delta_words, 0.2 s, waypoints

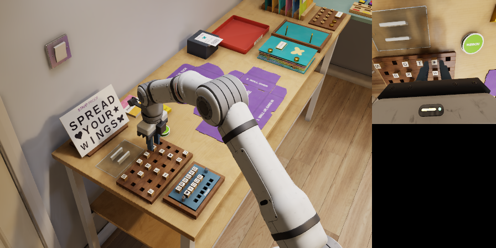R -92 943 914, -1 100 0, 54 0 84, 27. Base. Camera 993, 1 68 73, 100 -2 0

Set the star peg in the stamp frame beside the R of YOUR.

R down 7 B500500500
